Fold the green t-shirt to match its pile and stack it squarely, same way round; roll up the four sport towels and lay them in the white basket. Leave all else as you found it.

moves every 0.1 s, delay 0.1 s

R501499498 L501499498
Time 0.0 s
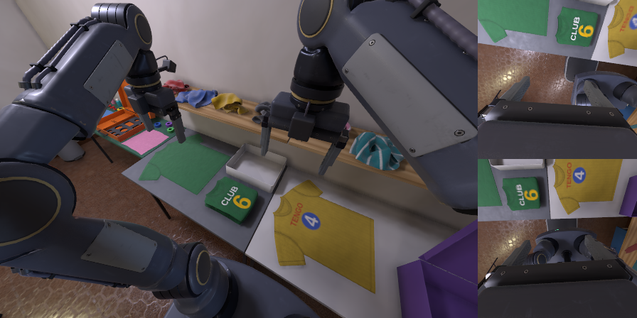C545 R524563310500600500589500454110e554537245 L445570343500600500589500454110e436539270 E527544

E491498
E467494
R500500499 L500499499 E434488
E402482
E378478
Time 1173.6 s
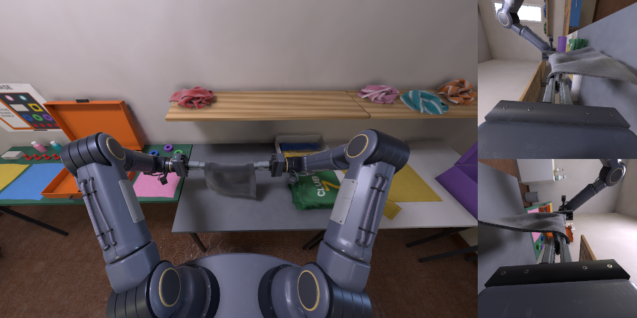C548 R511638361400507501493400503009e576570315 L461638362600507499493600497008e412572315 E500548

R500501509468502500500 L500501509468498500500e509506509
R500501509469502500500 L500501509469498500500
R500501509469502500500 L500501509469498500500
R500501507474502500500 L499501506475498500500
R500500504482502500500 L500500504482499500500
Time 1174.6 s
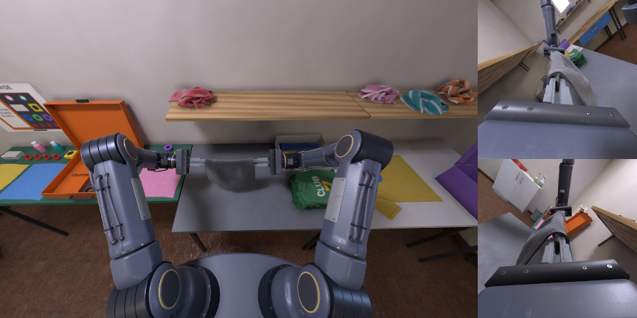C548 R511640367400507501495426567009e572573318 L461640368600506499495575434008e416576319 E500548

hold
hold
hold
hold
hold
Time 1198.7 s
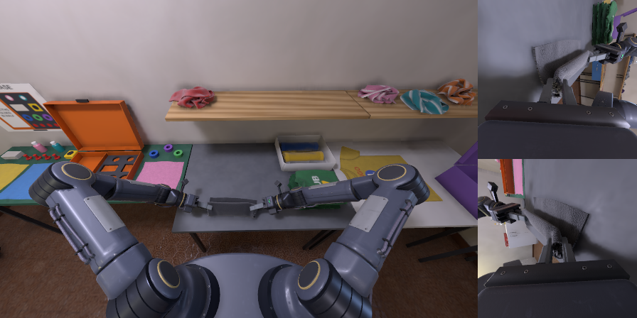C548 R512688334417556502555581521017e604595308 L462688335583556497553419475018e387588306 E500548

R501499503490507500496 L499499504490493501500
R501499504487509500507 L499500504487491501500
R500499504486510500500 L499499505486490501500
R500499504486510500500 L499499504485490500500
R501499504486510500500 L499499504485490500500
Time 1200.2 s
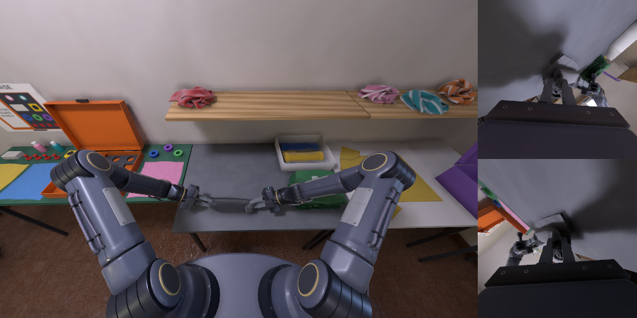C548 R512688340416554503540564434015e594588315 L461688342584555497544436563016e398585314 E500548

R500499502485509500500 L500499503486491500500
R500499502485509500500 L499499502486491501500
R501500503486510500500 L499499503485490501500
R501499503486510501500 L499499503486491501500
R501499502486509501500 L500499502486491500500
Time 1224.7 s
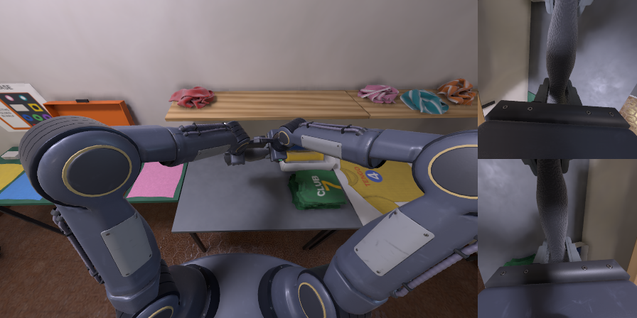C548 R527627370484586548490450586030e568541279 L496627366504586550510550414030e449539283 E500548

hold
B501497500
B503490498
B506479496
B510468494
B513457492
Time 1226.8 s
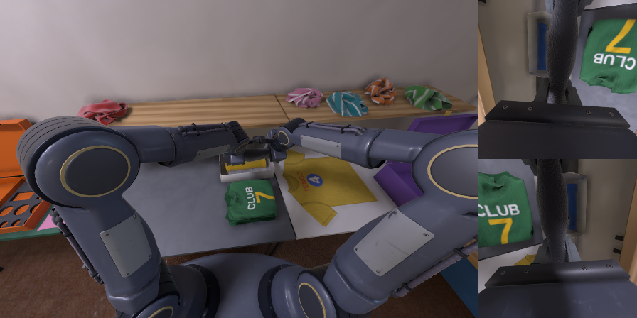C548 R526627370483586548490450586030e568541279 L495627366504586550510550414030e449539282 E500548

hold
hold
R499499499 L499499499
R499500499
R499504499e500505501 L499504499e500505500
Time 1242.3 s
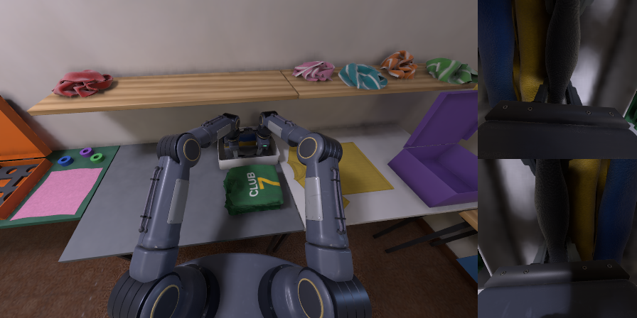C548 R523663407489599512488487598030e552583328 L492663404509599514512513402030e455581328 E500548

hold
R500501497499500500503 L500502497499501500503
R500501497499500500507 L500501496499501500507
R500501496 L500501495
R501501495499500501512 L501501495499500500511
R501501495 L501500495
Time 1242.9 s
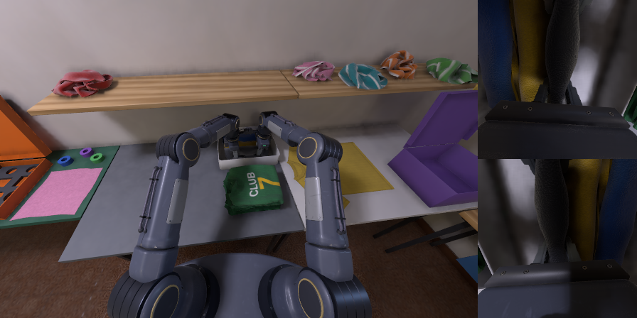C548 R523663407489599511488488599030e552582328 L492663403509599513511512401030e455580327 E500548

R500500495499500500505 L501499495500500500506
R500499495 L501499495
R500498495500500500505 L500499495500500500505
R500499496 L500498496
R500499496500500500503 L500498496500500500503
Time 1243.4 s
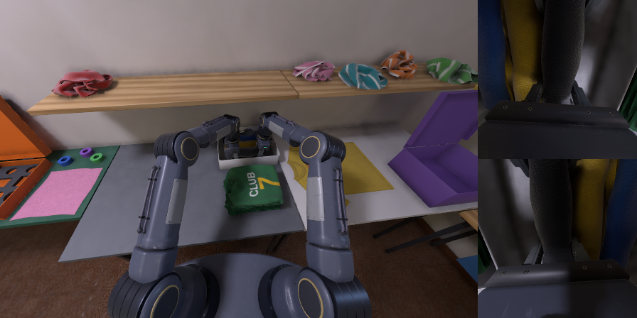C548 R523663404488599510488488599052e554581327 L493663401509599513511512401052e455579327 E500548

R501498496 L500499496
L500499497
R500499498
hold
hold
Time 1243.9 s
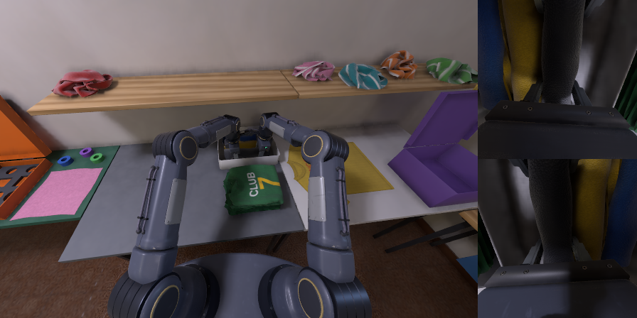C548 R523663403488599510488489599055e554580326 L493663400509599513511512401055e454578326 E500548

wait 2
R500496499501501500500 L500496499
R500493499 L500493499501500500500
R500489499502500500500 L500488499503500500500
R499487499504500501500 L499486499503500500500
R499485498505500501500 L499485499504500500500
R500485498506500501500 L500485498506500500500
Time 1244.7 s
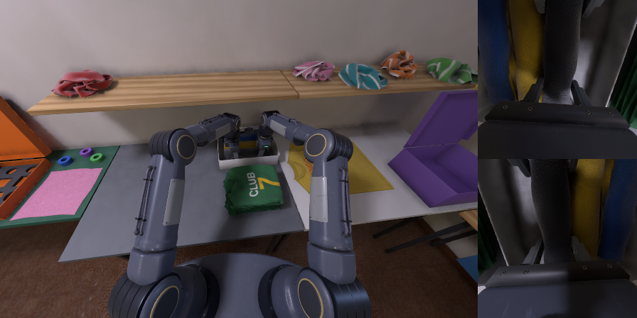C548 R523658403487598515490484598055e556575323 L493658400509598516511515402055e453573323 E500548

R501485497507500501500 L501486497507500501500
R501485496507500500500 L500486497507500501500
R500486496507500500500 L500486496507500501500
R499487495508500501500 L500486495508500501500
R501488494509500502500 L500487494510500501500
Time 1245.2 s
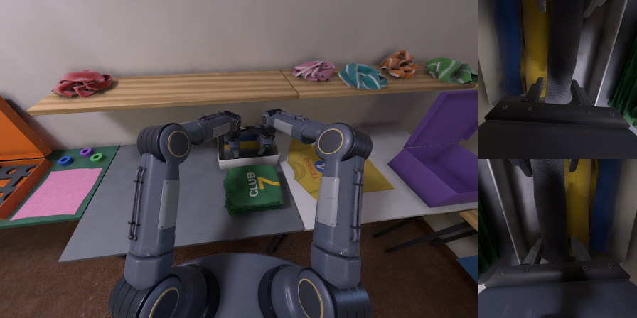C548 R524651402487596526490473596055e558567318 L493651399508596527511527404055e453566318 E500548

R501488493510500501500 L501488493510500501500
R501490493508500501500 L501491494508500501500
R500493494506500501500 L500493495506500501500
R500496497
R499498499
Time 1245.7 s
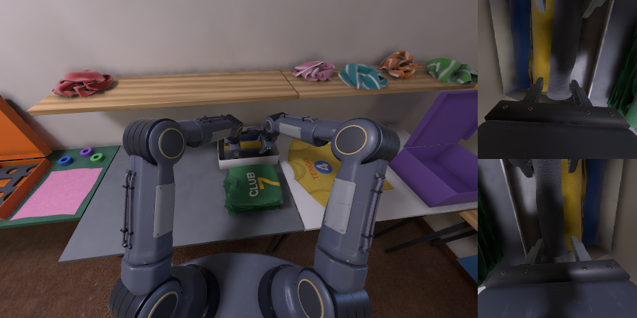C548 R524646399485590541490458590055e561559310 L493646396506590543510542410055e454557310 E500548

L500500499
hold
hold
hold
R500495497503500500500 L500495498503500500500
R501490495507500500500 L500490496507500501500
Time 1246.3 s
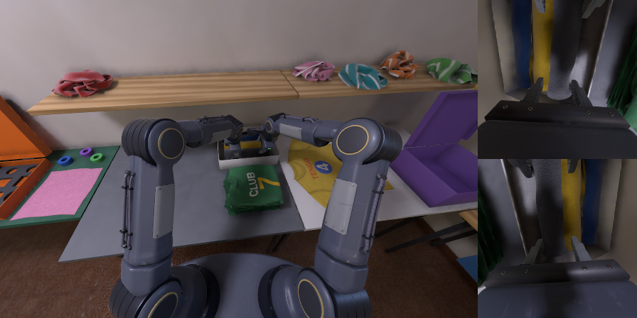C548 R524646399485590541491458590055e561558309 L493646396506590543510542410055e454557309 E500548

R501484492511499501500 L501484491511500502500
R501481489513499501500 L501480488513500502500
R502480487514500501500 L501479487514500501500
R501480485513500501500 L501481485513500501500
R502481482508500501500 L502482481509500501500
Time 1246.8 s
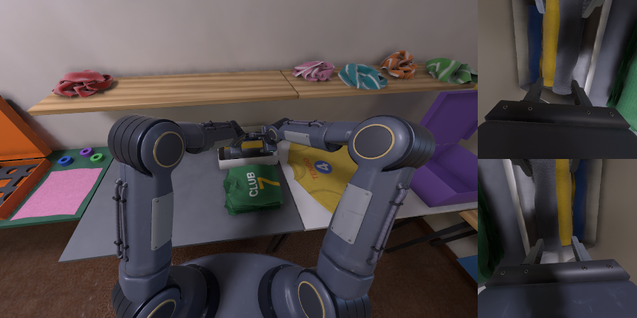C548 R525637394483579559491439578055e561548296 L494637391504579562509561421055e461547295 E500548

R502483479503500501500 L502483479504500501500
R502484476502500500500 L502483477502500501500
R503485475502500500500 L502485476
R502487478 L503487478501500500500
R502491484501500500500 L502491483
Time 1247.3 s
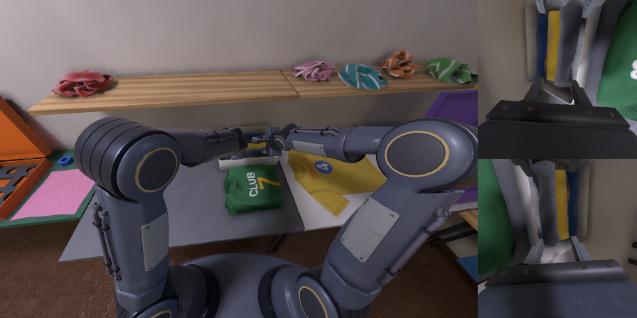C548 R526628383482574565492433574055e563542283 L495628379503574567508567426055e460541283 E500548

R500496492 L500496491501500500500
R500499497
hold
hold
R500491491499500500500 L501492490499500500500
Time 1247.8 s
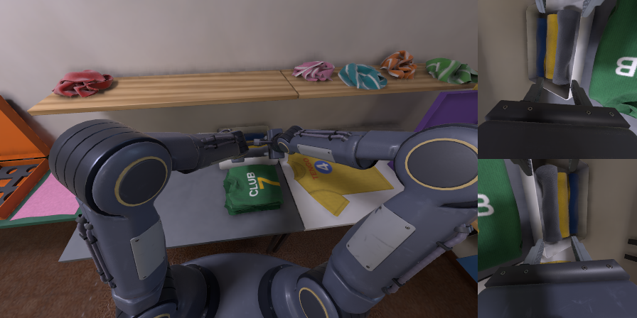C548 R527627380482574565491433574055e564541281 L495626376503573568508567427055e460540280 E500548

R501482482498500500500 L503484481497500500500
R502473473496500500500 L505475471496500500500
R503470469495500500500 L504472468496499499500
R503478471495499502500 L503474476496496497500
R501490477494499505497 L500481488497493495500
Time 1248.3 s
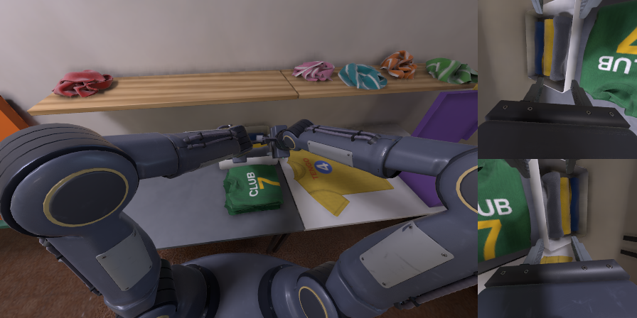C548 R528616370482577561492437577055e569539269 L497617366503577564509564423055e451537273 E500548

R501498483494499509500 L499485496498491493500
R501500483494499512500 L496485499499488491503
R502499483494498513500 L494485498500486491500
R503499484494498513500 L493486498500486491500
R504500485494499513500 L492487498500487490500
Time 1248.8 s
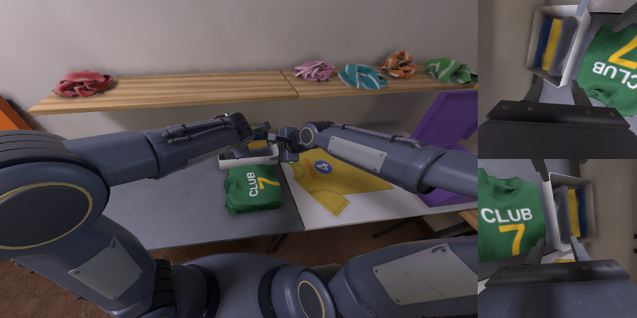C548 R529614359465578551501445584052e574539260 L496608362502578562535558426055e447535269 E500548

R505500485494499513496 L489487499500487490504
R505499486494499513500 L487488498499487491500
R507500487494499513500 L486489498499486491500
R508500488495498513500 L485489498500486490500
R509501489494498513497 L484489497500487490500
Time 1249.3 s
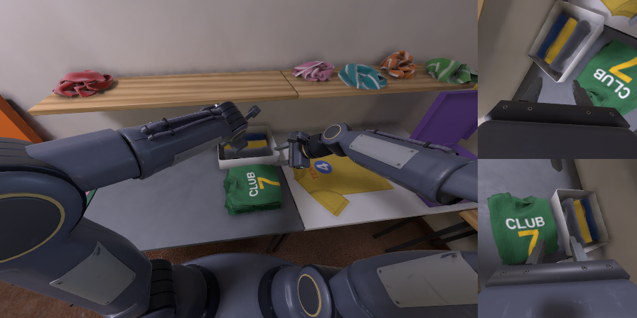C548 R532614352446572542512457589048e575539256 L489601362500579561562548438059e442535266 E500548

R510501489494499513500 L481490497500487491500e491500491
R510502490494499512500 L479492497500486491503
R512502491494498512500 L479492497500486490500
R513503492494498513497 L477492497499486490500
R514504493494499513500 L476493497499487491500
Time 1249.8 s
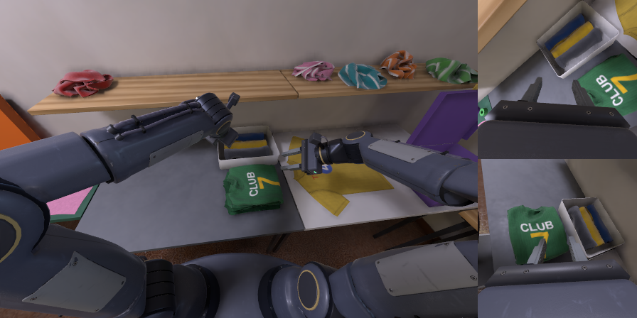C548 R539615347428561533518470594042e577540260 L479596361499579561583534457062e435535262 E500548

R514504493495499513500 L474493497500487491500
R515505494495499513500 L473494497500487490500
R516506495494498513497 L472495497500487491500
R518507496494498513500 L470496497499486491503
R518508497494499512500 L469496497499486491500
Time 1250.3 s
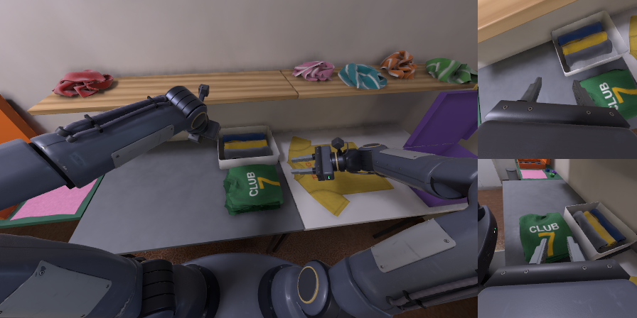C548 R547618344414544526521485597039e582544271 L465593360498580560596518479062e425536258 E500548

R518509498494499512500 L467497497500486490500
R518509499494498512497 L467498497500487491500
R516508500496499510500 L473499498500490493500
R512506500497500508500 L481499498500493495500
R506503499 L489499498500496497500
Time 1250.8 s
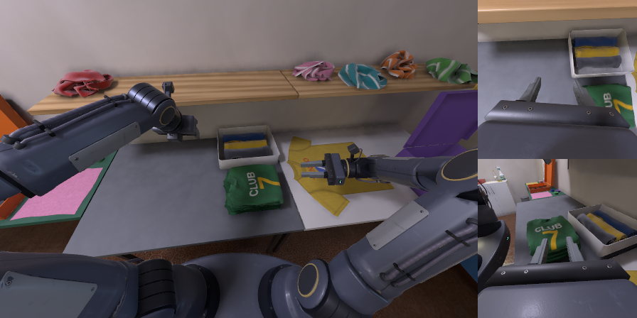C548 R556623344407529521521498598036e588551280 L450593359498581559600503500065e418538254 E500548

hold
hold
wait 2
L500499499
R499499500
hold
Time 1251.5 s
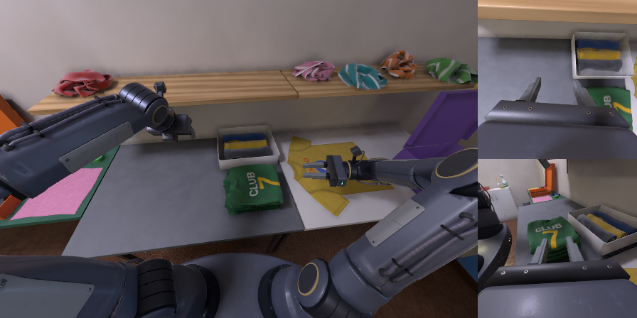C548 R558624344406526520521500598036e589552282 L447592359498581559600500503065e417539253 E500548

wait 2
R499498499 L499498499
R499494499e498495503 L499494499e501494501
R500488499e498489504 L500488499e501488501
R500483499e500483503 L500483499e501482501
R500479499e500480501 L500479499e501479500
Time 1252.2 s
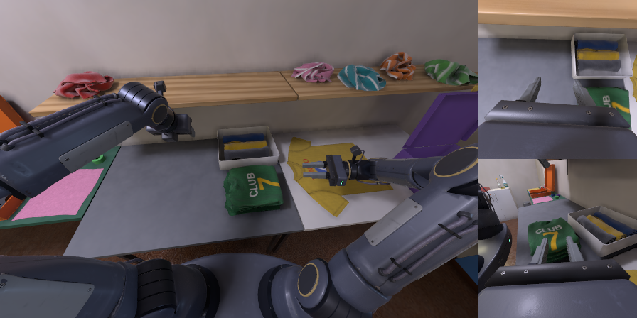C548 R558623344406526520521500598036e589552283 L447592359498581559600500503065e417539253 E500548

R499474499e500477499 L499474499e501478500
R499473499e499477498 L499473499e500478500
R500476499e500479500 L499476499e500479500
R500478499e500480501 L500479499e501479500
R499479499e501480501 L500479499e501479500
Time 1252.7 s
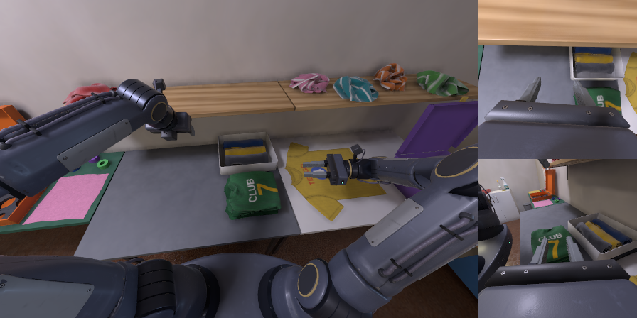C548 R558622344406526520521500598036e588550282 L447591359498581559600500503065e417538253 E500548

R499477499e501479501 L500478499e501478500
R500478499e501479501 L499478498e500478500
R500478499e500479501 L499478498e500478500
R499478499e500479501 L499478499e501478501
R499477499e500479500 L500477499e501478501
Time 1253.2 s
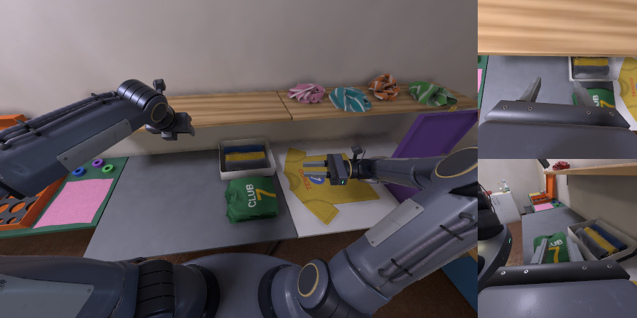C548 R558622344406526520521500598036e588550282 L447591359498581559600500503065e416538253 E500548

R500478499e500480501 L500478499e501479501
R500479499e501480501 L499480499e501479500
R499479499e501480501 L499479499e501479500
R499478499e500480501 L500478499e501479500
R499479499e500480501 L500479498e501479500
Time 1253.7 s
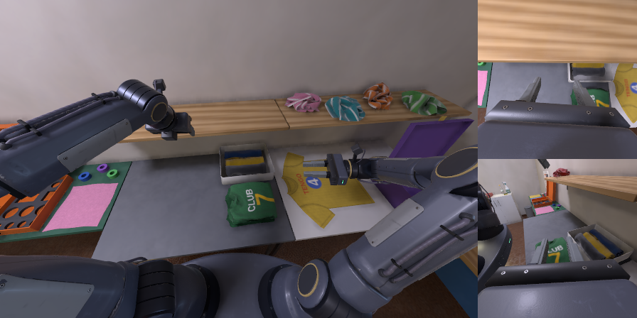C548 R558622344406526520521500598036e588550282 L447591359498581559600500503065e417538253 E500548

R500481499e501481502 L499481498e501479500
R500485498e502482504 L499485499e501479501
R500490499e502488504 L500491499e501485501
L499496499
hold
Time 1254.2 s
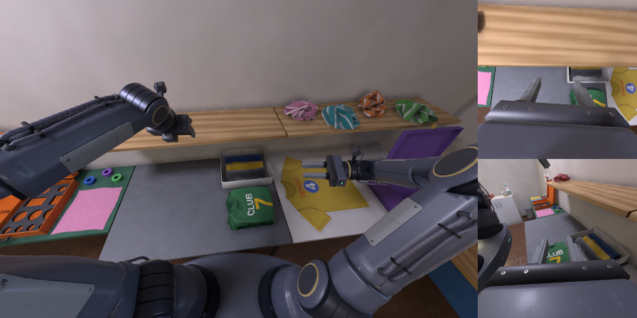C548 R558624344406526520521500598036e589552283 L447593359498581559600500503065e417539253 E500548

hold
R499498498
hold
B500501500
B498507501
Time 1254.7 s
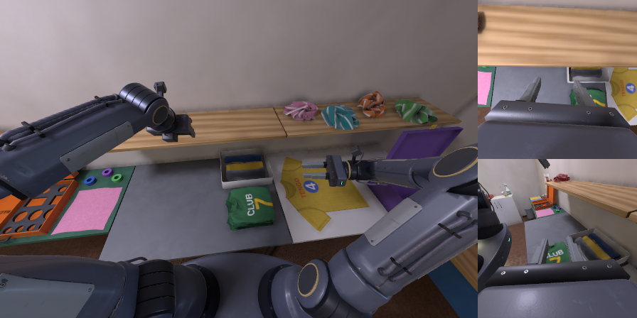C548 R558624344406526520521500598036e589552283 L447593359498581559600500503065e417539253 E500548

B495516503
B492528505
B490538506
B488547507
B486554509
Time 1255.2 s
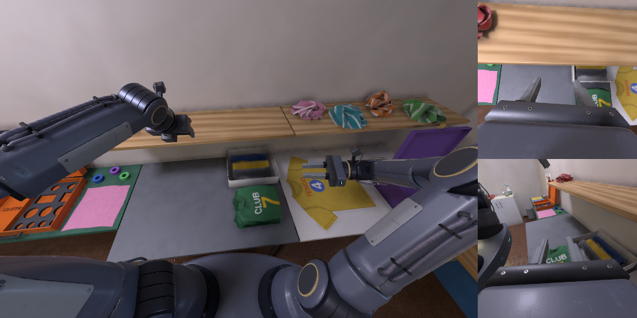C548 R557624344406526520521500598036e588552282 L447592359498581559600500503065e416539253 E500548

B484559510
B483561510
B482565511
B483562511
B484560510
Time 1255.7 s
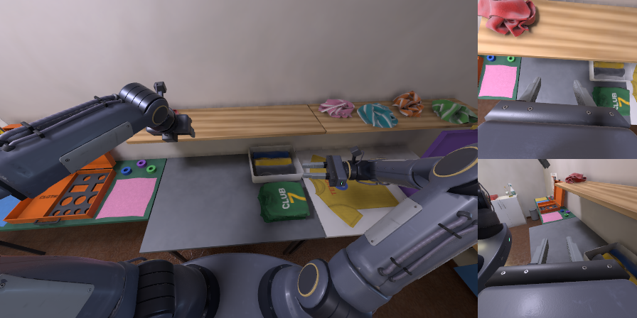C548 R558624344406526520521500598036e585552282 L447592359498581559600500503065e413539252 E500548

B485556509
B486550508
B489542507
B491533506
B494521504
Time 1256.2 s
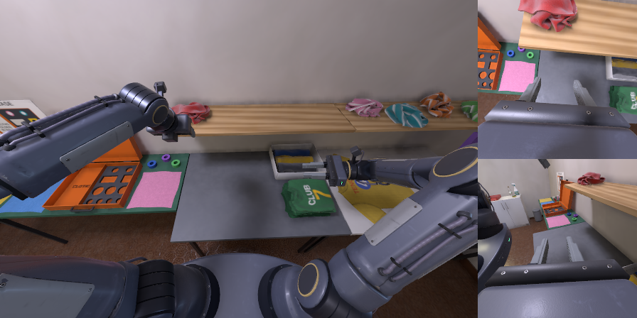C548 R558624344406526520521500598036e590552283 L447593359498581559600500503065e417539254 E500548

L503499499 B497510501
hold
hold
hold
R499499499500499500500
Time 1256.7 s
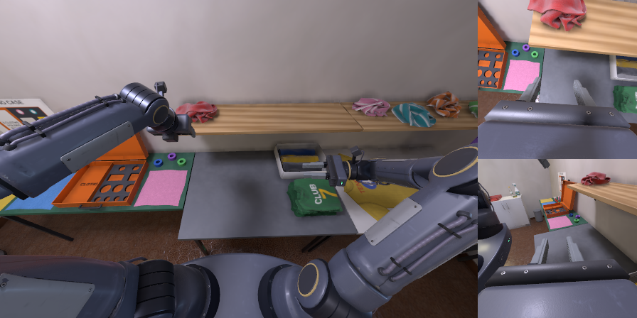C548 R558624344406526520521500598036e588552283 L447593359498581559600500503065e417539253 E500548

hold
R499499499
hold
hold
L497496508
L495493518
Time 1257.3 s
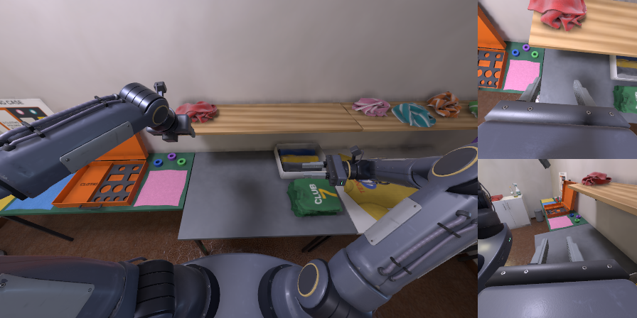C548 R558624344405526520520500598036e589552283 L447592360498581559600500503065e418538254 E500548

L493491530
L492489538
L492488541
L492489541
L492492541
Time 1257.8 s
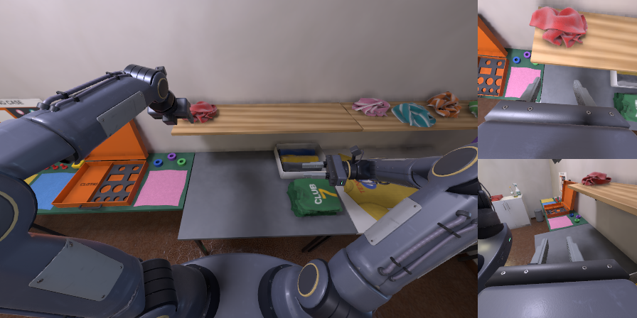C548 R558624344405526520520500598036e589552283 L444588376498581558600500503065e433535265 E500548

L492494542
L492496543
L492498542
L493499543
L494499543
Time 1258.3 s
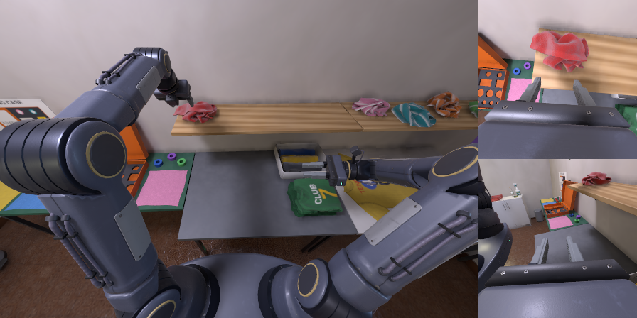C548 R558624344405526520520500598036e589552283 L440585402498581558600500503065e444543292 E500548

L494499543
L494498541
L495498534
L496499524
L498498512
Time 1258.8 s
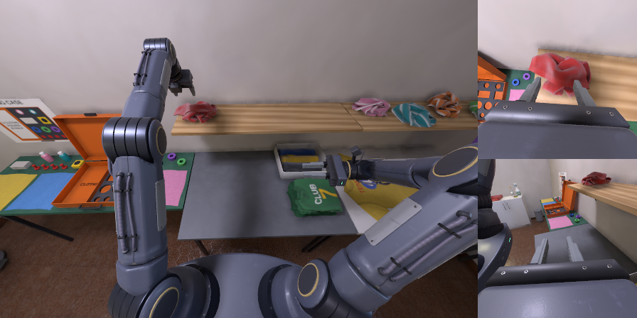C548 R558624344405526520520500598036e589552282 L438586422498581558600500503065e445559312 E500548

hold
hold
hold
hold
hold
